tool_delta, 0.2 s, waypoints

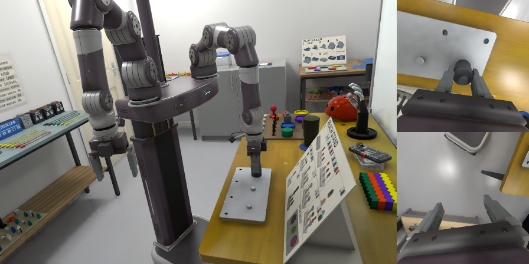R -294 383 706, 0 100 -1, 100 0 1, 94. L 160 568 966, 0 100 -1, 30 1 95, 40. Base. Camera 1364, -5 37 93, 99 13 0

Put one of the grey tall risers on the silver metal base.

R501501500500500500500 L500501500500500501523 B501499499
